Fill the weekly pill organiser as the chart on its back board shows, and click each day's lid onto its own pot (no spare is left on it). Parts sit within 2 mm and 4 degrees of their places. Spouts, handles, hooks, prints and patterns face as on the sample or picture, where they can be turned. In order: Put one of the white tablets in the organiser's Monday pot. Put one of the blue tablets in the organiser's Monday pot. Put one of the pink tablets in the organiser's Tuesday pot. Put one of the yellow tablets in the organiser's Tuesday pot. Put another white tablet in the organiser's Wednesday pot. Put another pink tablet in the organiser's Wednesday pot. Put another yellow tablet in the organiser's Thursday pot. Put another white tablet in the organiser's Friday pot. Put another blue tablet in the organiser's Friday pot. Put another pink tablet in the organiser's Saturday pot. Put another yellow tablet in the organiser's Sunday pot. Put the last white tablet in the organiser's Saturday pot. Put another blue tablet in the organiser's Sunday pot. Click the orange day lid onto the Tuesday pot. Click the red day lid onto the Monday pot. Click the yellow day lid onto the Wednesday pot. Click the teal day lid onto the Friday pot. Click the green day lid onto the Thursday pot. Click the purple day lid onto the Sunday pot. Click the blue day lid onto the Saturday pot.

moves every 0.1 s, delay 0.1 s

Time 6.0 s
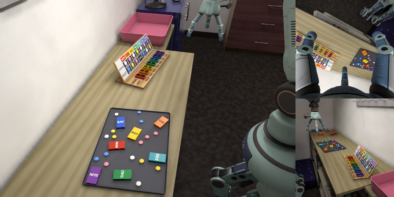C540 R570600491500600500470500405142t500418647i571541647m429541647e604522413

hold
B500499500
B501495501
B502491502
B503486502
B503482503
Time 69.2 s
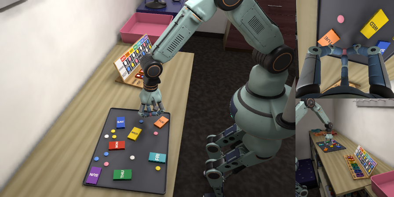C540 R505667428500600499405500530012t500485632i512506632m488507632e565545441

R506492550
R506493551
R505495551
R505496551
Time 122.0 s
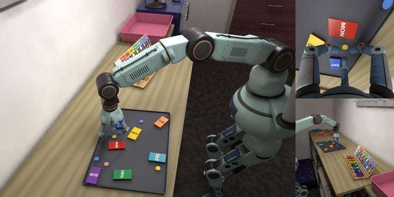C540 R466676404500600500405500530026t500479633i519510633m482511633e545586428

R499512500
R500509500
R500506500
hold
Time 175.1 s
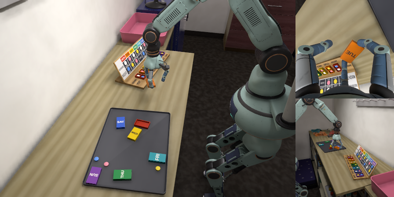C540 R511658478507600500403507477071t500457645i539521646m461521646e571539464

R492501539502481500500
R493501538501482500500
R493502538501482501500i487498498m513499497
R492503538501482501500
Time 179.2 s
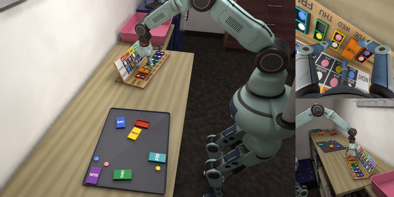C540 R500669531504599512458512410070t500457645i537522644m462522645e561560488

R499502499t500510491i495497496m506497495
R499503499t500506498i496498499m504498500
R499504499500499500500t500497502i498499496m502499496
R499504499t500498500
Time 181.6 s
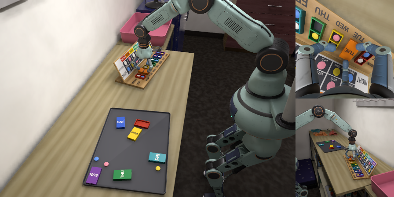C540 R499671530505599510459511409058t500468633i531523641m466523640e560562488

R500480482494505502500t500482513i512502505m491502506
R500482474491507503500i506498502m496499503
R500485467488509504500m501498501
R500488464487509504500m501499500
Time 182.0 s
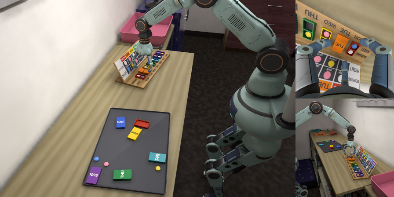C540 R499663520501600499451500413084t500452646i544526647m456526647e563556485

R499491463486510503500
R499494462485510503500
R500495462485510503500
R500496461485510502500
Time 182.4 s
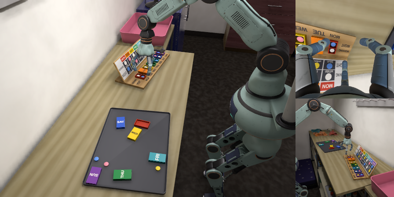C540 R498660503494598479439480423084t500450646i544525647m457525647e566550483

R500498462485510501500
R500499462484509501500
R500500462484509501500
R499501462485509500500
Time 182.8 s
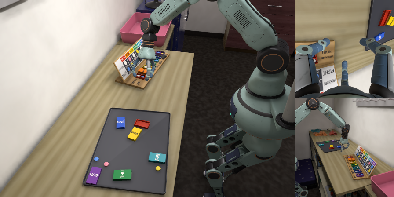C540 R498658485488591459429463440084t500450646i544525647m457525647e567548480

R499501462484509500500
R500502461483509500500
R500503462484508499500
R500504462484507498500
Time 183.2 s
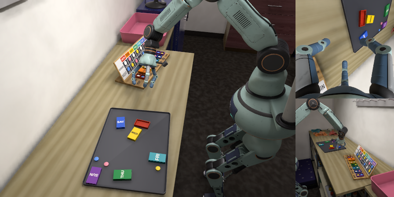C540 R498659467481579441422452460084t500450646i544525647m457525647e566548478

R500504462484507498500
R499505462484507498500
R500506462484507497500
R500507462484506497500
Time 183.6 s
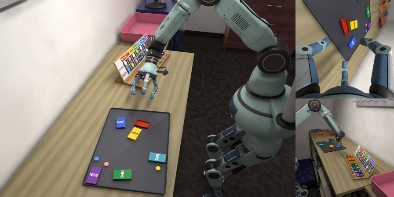C540 R497660450476564427417448481084t500450646i544525647m457525647e563551476

R500509462483506497500
R499509465484505497500
R499509469486504497500
R500510473489503498500
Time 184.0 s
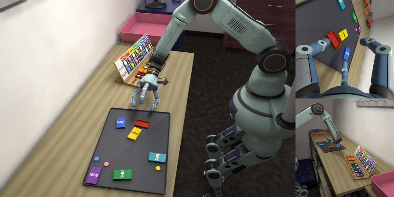C540 R497663433472546416413450501084t500450646i544525647m457525647e557558474

R500510479491502498500
R500510487494501499500
R500509493496501499500
R500505497
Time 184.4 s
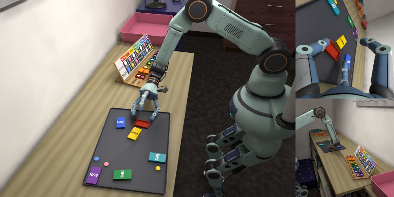C540 R496667425471537412412453509084t500450646i544525647m457525647e552565471

hold
hold
R501505499
R502509498500499500500
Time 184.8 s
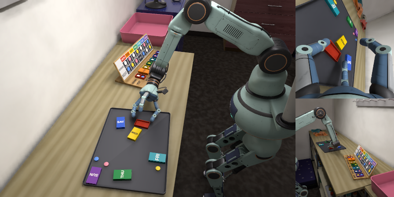C540 R496668425471536411412453510084t500450646i544525647m457525647e551567471

R501511499
R500509500
R500508500
R500506500
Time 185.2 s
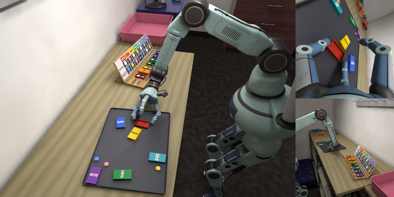C540 R497672424472536411412453509084t500450646i544525647m457525647e549570471

R500504500
R500502500
R500501500
R500501500t500505500i496498500m504497500
hold
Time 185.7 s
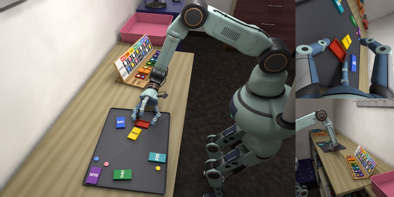C540 R497674424472536411412453509084t500450646i544525647m457525647e549572472

Rt500505500i496497500m504497500
Rt500503499i496497499m504498499
Rt500505499i494497499m506496499
Rt500510499i488494498m513492498
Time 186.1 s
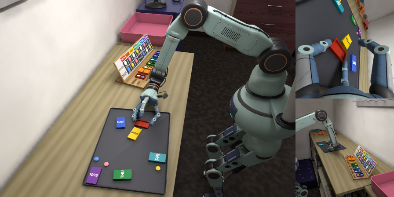C540 R497674424471536411412453509075t500455646i539523647m460523647e549572472

Rt500513498i486492497m516489497
R500497500t500510499i492495499m512490498
R500495500t500510498m509488498
R500494500t500508498i502501501m505488498
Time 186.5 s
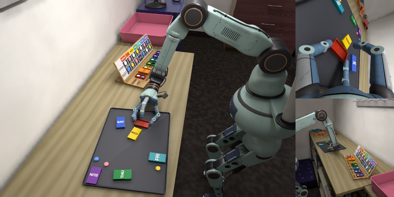C540 R497674424471536411412453509062t500457646i527515644m465525646e549571472

R500494500t500507498i504502501m503489498
R500494500m503490499
R500496500t500506499i504502501m503491499
Rm504492499
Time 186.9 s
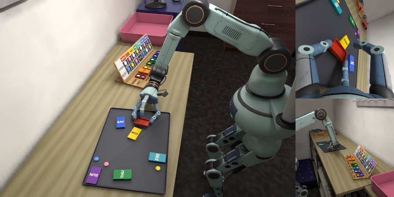C540 R497671424471536411412453509065t500456646i529517645m462524646e550569471

Rt500505499
Rt500506499m506492499
Rt500507499i499500500m507492499
hold
R500499499503500499500
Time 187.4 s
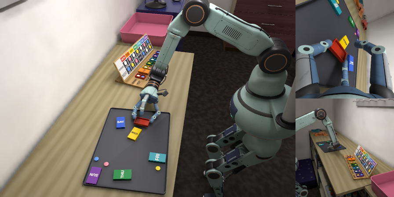C540 R497671424471536411412453509067t500456646i531518646m461523646e550569471

R500498499506500498500
R500497497508500498500
R500497496511500497500
R501496496514500495500
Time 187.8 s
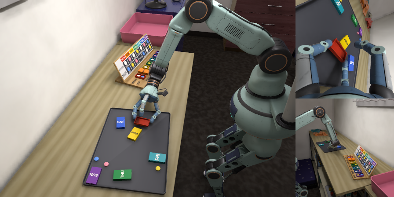C540 R497670423473545415411455505067t500456646i531518646m461523647e551565469

R502496495516500494500
R502496494517501494500
R503497494518501494500
R504498494517500494500
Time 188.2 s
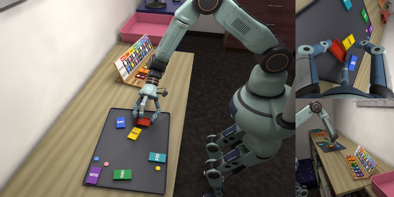C540 R498669422477566429407463496067t500456646i531518646m461523647e557555463

R504497494517500495500
R505498494517500495500
R505499494517500494500
R505500494517500494500
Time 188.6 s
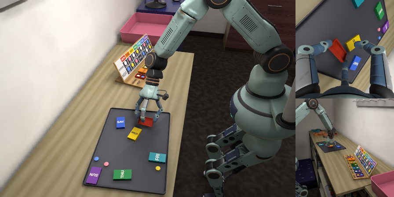C540 R500669420483584448405473487067t500456646i531518646m461523647e562547455

R505500494518500494500
R505501494517500494500
R505502495517500494500
R506503495517501494500
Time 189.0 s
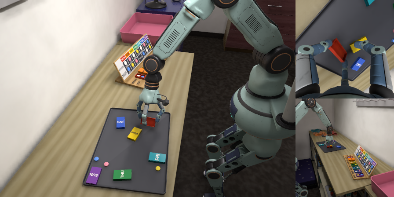C540 R502669418491595471403485481067t500456646i531518646m461523647e564544447

R505503495518501494500
R504503495518500494500
R503504495518500495500
R503505496518500495500
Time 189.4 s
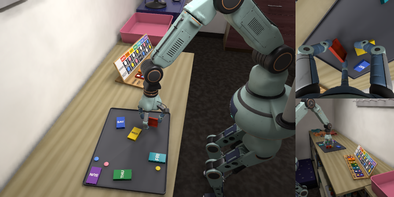C540 R504671416499600497402499480067t500456646i531518646m461523647e564546439

R502505496517501494500
R501505497515501495500
R501504497513500496500
R500503498510500497500
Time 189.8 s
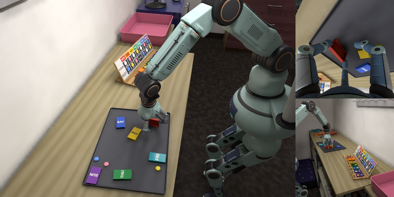C540 R505673416507597521402511481067t500456646i531518646m461523647e560553430

R500502499506500498500
hold
R500500500501500500500
hold
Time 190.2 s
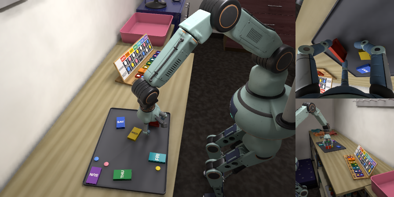C540 R505673416509595529403515483067t500456646i531518646m461523647e559557426

hold
R500502500
R501504500
R500504500
